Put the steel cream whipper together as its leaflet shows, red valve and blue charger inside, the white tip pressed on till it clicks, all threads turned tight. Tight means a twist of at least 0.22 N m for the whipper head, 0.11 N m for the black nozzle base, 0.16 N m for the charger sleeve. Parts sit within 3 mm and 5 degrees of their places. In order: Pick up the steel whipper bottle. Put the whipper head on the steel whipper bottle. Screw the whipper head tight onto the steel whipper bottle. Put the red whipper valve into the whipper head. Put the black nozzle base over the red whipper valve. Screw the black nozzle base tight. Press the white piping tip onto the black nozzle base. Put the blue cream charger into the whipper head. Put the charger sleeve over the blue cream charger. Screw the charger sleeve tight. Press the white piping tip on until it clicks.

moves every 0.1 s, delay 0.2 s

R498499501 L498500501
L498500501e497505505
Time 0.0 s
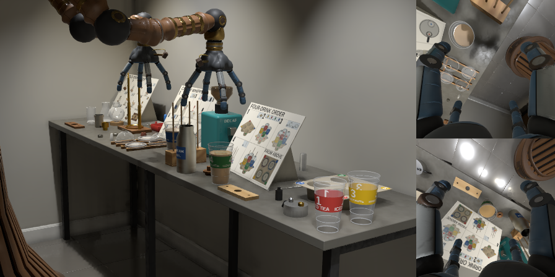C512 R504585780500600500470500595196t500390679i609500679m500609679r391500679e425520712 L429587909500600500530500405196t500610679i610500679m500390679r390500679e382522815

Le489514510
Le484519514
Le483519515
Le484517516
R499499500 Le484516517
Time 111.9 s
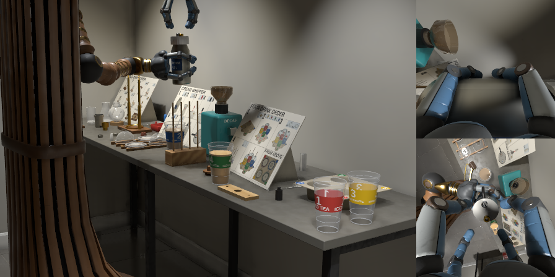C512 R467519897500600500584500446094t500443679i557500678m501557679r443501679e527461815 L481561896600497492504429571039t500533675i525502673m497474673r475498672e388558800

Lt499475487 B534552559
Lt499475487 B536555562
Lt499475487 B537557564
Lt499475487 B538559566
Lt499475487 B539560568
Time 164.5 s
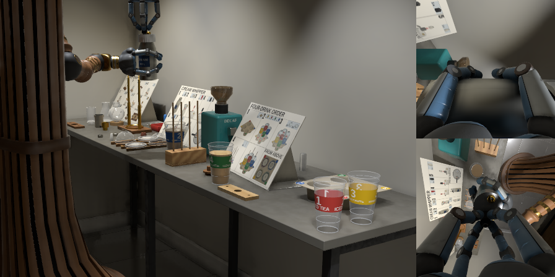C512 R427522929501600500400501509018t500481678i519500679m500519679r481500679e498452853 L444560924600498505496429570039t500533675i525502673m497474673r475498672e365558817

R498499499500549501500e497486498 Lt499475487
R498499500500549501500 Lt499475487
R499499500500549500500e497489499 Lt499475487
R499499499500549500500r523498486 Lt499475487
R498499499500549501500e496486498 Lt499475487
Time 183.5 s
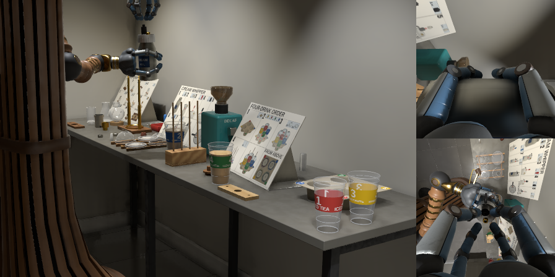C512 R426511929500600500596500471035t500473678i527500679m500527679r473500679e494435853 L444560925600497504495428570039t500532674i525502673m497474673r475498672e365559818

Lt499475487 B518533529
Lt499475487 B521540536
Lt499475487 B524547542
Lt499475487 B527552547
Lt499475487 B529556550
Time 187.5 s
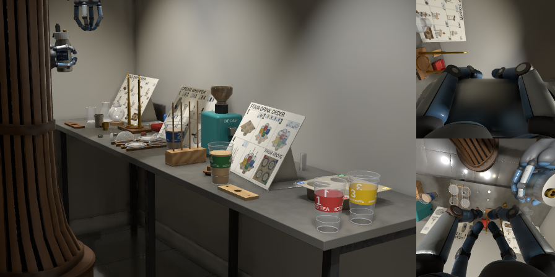C512 R351527999505600493500507600027t500476678i522500677m500523677r477500677e442459980 L322561999583497555459429557039t500532674i525502673m497474673r475498672e310559907

R518547490495464502500e512533486 L498497498499500502500t499475487
R518547490495464502500e511531485 L498497498498500502500t499475487
R518547490496465502500e509528485 L498497498t499475487
R517547490496465502500e508523486 L498497498499500501500t499475487
R517548491496465503500e507520486 Lt499475487
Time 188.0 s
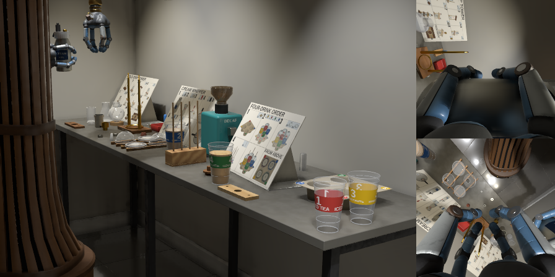C512 R362553999507599488437514577031t500475679i525500679m500525678r475500679e450478971 L322560999583499555460429559039t500532674i525502673m497474673r475498672e310559906

R514548493496466503500 Lt499475487
R512548494496469503500 Lt499475487
R509548494498479502500 Lt499475487
R507548495 Lt499475487
R504548496e497525495 Lt499475487
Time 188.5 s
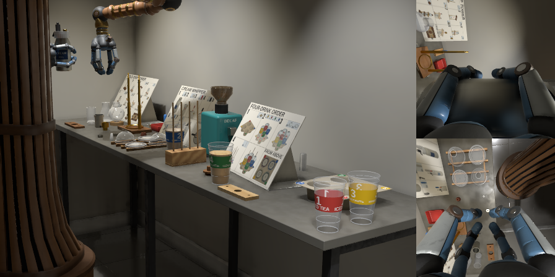C512 R371581999509598484404513525031t500475679i525500679m500525678r475500679e453490965 L322560999584499555461429559039t500532674i525502673m497474673r475498672e310559906

R502547497e495523498 Lt499475487
R500547498 Lt499475487
R499548499 Lt499475487
R499548499 Lt499475487
R499548499 Lt499475487
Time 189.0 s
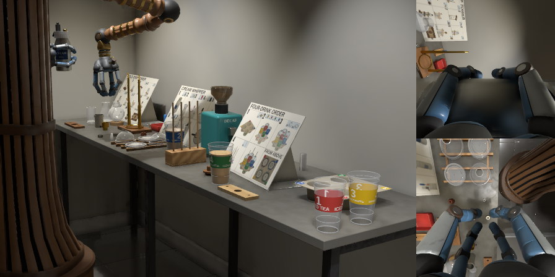C512 R373608999510598484403513522031t500475679i525500679m500525678r475500679e451504963 L322560999583499555461429559039t500532674i525502673m497474673r475498672e310559906

R499548499 Lt499475487
R499547499e488524501 Lt499475487
R499541499 Lt499475487
R499532499 Lt499475487
R500518499 Lt499475487
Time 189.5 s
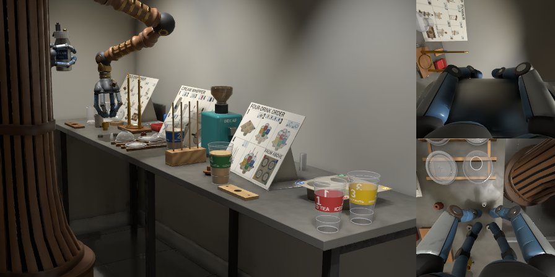C512 R373637999510598484403513522031t500475679i525500679m500525678r475500679e444521962 L322560999583499555461429559039t500532674i525502673m497474673r475498672e310559906

R499506499 Lt499475487
Lt499475487
Lt499475487
Lt499475487
Lt499475487
Lt499475487
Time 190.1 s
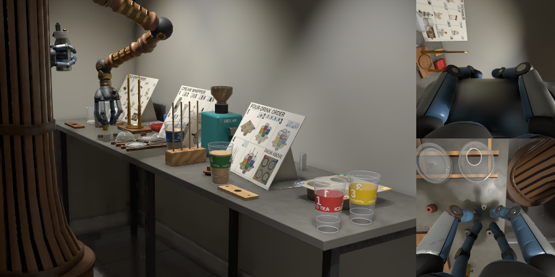C512 R373642999510598485403513522031t500475679i525500679m500525678r475500679e443524962 L322560999583499555461429559039t500532674i525502673m497474673r475498672e310559906

Lt499475487
Lt499475487
Lt499475487
Lt499475487
Lt499475487
Lt499475487
R499498500 Lt499475487
Lt499475487
Lt499475487
Lt499475487
Lt499475487
R500503498501500501500 Lt499475487
R503511495505500503500 Lt499475487
R506518492509500505500 Lt499475487
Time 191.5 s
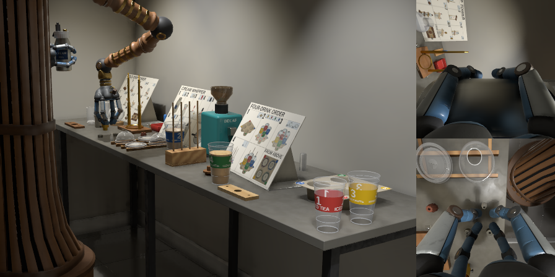C512 R373642999509598485403512522031t500475679i525500679m500525678r475500679e443523962 L322560999583499555461429559039t500532674i525502673m497474673r475498672e310559906

R508521491510500506500 Lt499475487
R506521492509500505500 Lt499475487
R503521495506500503500 Lt499475487
R500522498 Lt499475487
R499521499 Lt499475487
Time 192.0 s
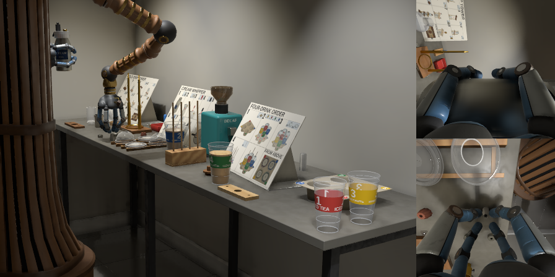C512 R376652999501600499403501523031t500475679i525500679m500525678r475500679e448528949 L322560999584499555461429559039t500532674i525502673m497474673r475498672e310559906

R499516499 Lt499475487
R499507499 Lt499475487
Lt499475487
Lt499475487
Rt500504500i496500500m500497500r505500499 Lt499475487
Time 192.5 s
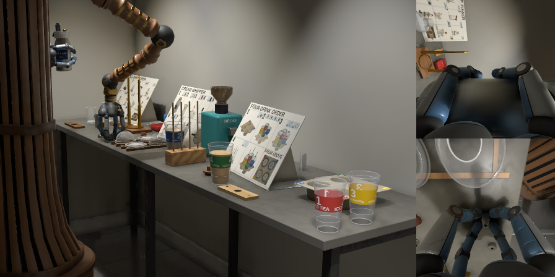C512 R376661999500600500403500523031t500475679i525500679m500525678r475500679e445533947 L322560999583499555461429559039t500532674i525502673m497474673r475498672e310559906

Ri495500500m500496500 Lt499475487
Rt500504500i495500500r505500500 Lt499475487
Rt500505500i495500500m500496500r504500500 Lt499475487
Ri495500500m500496500r504500500 Lt499475487
Rt500504500i495500500m500496500r505500500 Lt499475487
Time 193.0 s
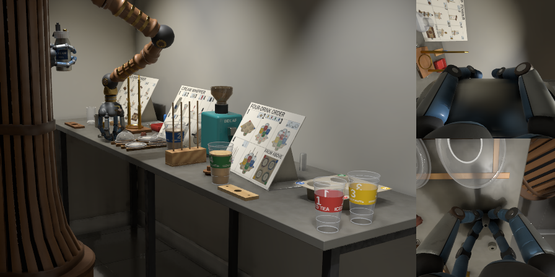C512 R376661999500600500403500523023t500479679i521500679m500522678r479500679e445533947 L322560999583499555461429559039t500532674i525502673m497474673r475498672e310559906

Rt500505500i494500500m500496500r505500500 Lt499475487
Rt500503500i499500499m500495500r500500499 Lt499475487
R499500499t500507496i488500493m500490494r511500493 Lt499475487
Rt500516490i474500483m500476485r525500484 Lt499475487
Rt500524483i464500473m500466474r536500474 Lt499475487
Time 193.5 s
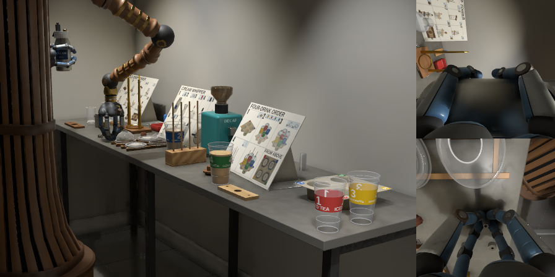C512 R376661999500600500403500523015t500484679i517500679m500518679r482500679e445533947 L322560999583499555461429559039t500532674i525502673m497474673r475498672e310559906

Ri464500474 Lt499475487
Lt499475487
Lt499475487
Lt499475487
Lt499475487
Lt499475487
R499491499 Lt499475487
R499473499 Lt499475487
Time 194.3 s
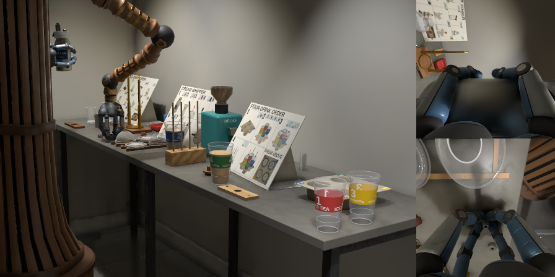C512 R376661999500600500403500523012t500485678i515500678m500517678r484500678e445533947 L322560999583499555461429559039t500532674i525502673m497474673r475498672e310559906

R499456499 Lt499475487
R499448499e516470502 Lt499475487
R499446499e516468503 Lt499475487
R499446499e515468502 Lt499475487
R499446499 Lt499475487
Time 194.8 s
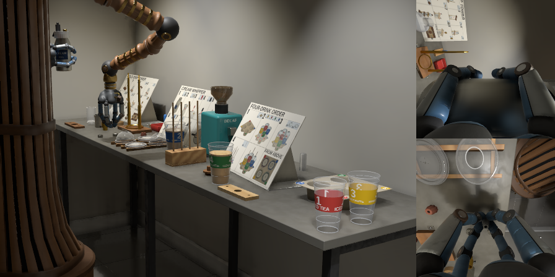C512 R377641999500600501403500523012t500485678i515500678m500517678r484500678e451524946 L322560999584499555461429559039t500532674i525502673m497474673r475498672e310559906

R499445499 Lt499475487
R498445499 Lt499475487
R498446499 Lt499475487
R498446499 Lt499475487
R497446500 Lt499475487
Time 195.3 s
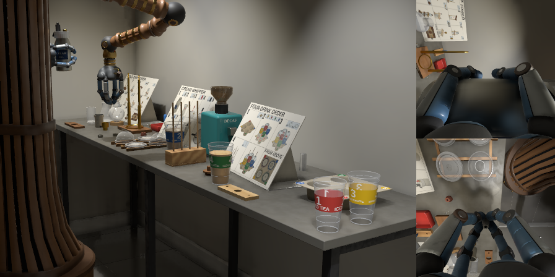C512 R377612999500600501403500523012t500485678i515500678m500517678r484500678e458507946 L322560999584499555461429559039t500532674i525502673m497474673r475498672e310559906

R495446501e506466505 Lt499475487
R493446502e504466507 Lt499475487
R491446503e502469508 Lt499475487
R488446504e500471510 Lt499475487
R485447505e497471514 Lt499475487
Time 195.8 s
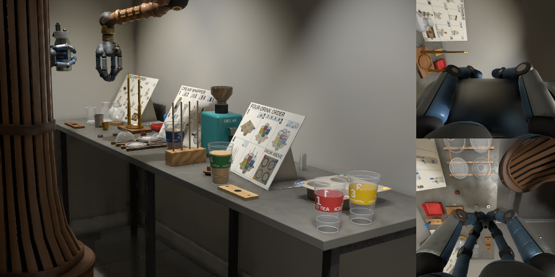C512 R375583999500600501403500523012t500485678i515500678m500517678r484500678e461490948 L322560999583499555461429559039t500532674i525502673m497474673r475498672e310559906

R483448507t500523484i465499475r534500476e495470517 Lt499475487
R480449508500499500500e492472519 Lt499475487e500501501
R478450508e491472520 Lt499475487
R477451509e489474521 Lt499475487
R476451510e486473522 Lt499475487
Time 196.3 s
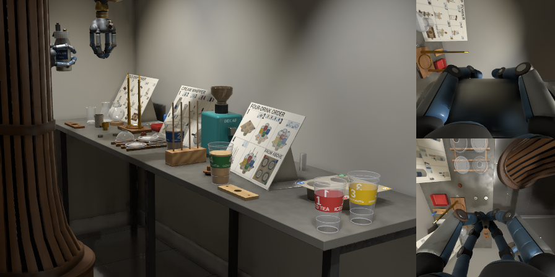C512 R366552999501600501403500522012t500486678i515500678m500517678r484500678e458470958 L322560999583499555461429559039t500532674i525502673m497474673r475498672e310558906

R476451509e485473521 Lt499475487
R476450510e484472520 Lt499475487
R475451510e482473520 Lt499475487
R473453511e480475521 Lt499475487
R469456514e476475524 Lt499475487
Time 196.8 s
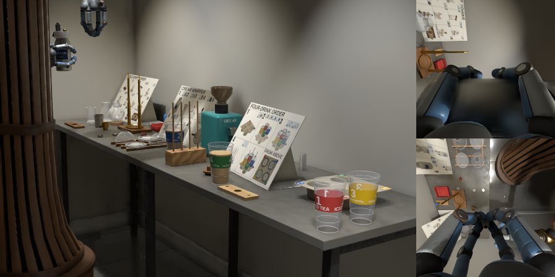C512 R355529999501600501403501522012t500486678i515500678m500517678r484500678e451457967 L322560999583499555461429559039t500532674i525502673m497474673r475498672e310559906

R465461517e472477527 Lt499475487
R461467519e468482530 Lt499475487
R458474521e465486531 Lt499475487
R456482522e463489531 Lt499475487
R456489523e462493530 Lt499475487
